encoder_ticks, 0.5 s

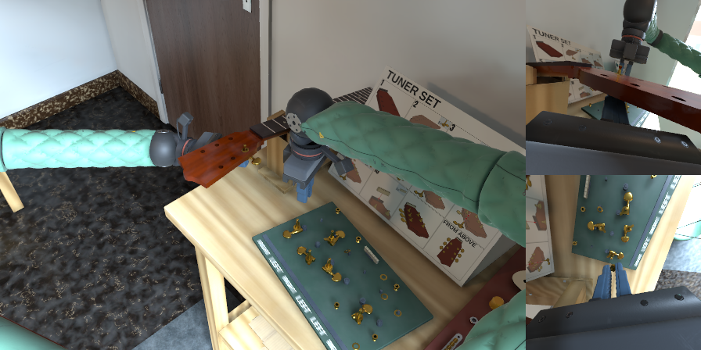R joints 117 32 -112 107 -70 78 -18, 719 -52 971, -1 0 -100, -100 5 1, 9. L joints 83 57 -95 108 21 39 -118, 744 108 973, 6 -98 17, -100 -6 0, 0. Torso joints 518. Base. Camera 73 -295 1719, 62 33 -71, 46 -89 -1
3384,2409,777,3268,1257,2932,1842,9,2997,2699,962,3282,2286,2494,700,0,518,0,0,2048

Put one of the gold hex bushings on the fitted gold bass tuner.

3386,2270,854,3138,1308,2991,1695,0,2992,2698,968,3283,2293,2494,694,0,519,0,0,2048
